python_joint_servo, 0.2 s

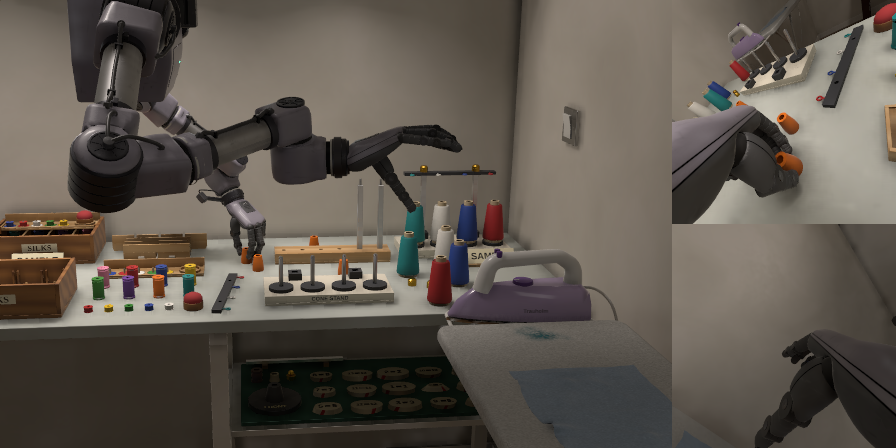R joints -15 57 134 154 44 -111, 506 -353 419, 80 -19 -57, 58 4 81, 96, tips 15 -12 123, 26 105 124, 5 106 125, -16 106 122, -40 102 103. L joints -32 53 79 110 -41 -93, 203 520 30, 0 0 -100, -71 71 0, 23, tips 15 -27 124, 22 -64 126, 5 -66 125, -11 -40 66, -27 -38 59. Torso joints 714. Base. Camera 213 -1674 704, 10 96 -26, 99 -10 1
right.servo_j([-0.259, 0.995, 2.341, 2.680, 0.770, -1.942])
right.gripper.move(0.096)
right.move_thumb(0.015, -0.012, 0.123)
right.move_index(0.026, 0.105, 0.124)
right.move_middle(0.005, 0.106, 0.125)
right.move_ring(-0.016, 0.106, 0.122)
right.move_little(-0.040, 0.102, 0.103)
left.servo_j([-0.564, 0.929, 1.374, 1.920, -0.711, -1.617])
left.gripper.move(0.023)
left.move_thumb(0.015, -0.027, 0.124)
left.move_index(0.022, -0.064, 0.126)
left.move_middle(0.005, -0.066, 0.125)
left.move_ring(-0.011, -0.040, 0.066)
left.move_little(-0.027, -0.038, 0.059)
torso.move(0.714)
base.move(0.000, 0.000, 0.000)

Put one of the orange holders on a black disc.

left.gripper.move(0.017)
left.move_thumb(0.015, -0.028, 0.124)
left.move_index(0.022, -0.060, 0.125)
left.move_middle(0.005, -0.062, 0.126)
left.move_ring(-0.011, -0.040, 0.067)
left.move_little(-0.027, -0.037, 0.059)
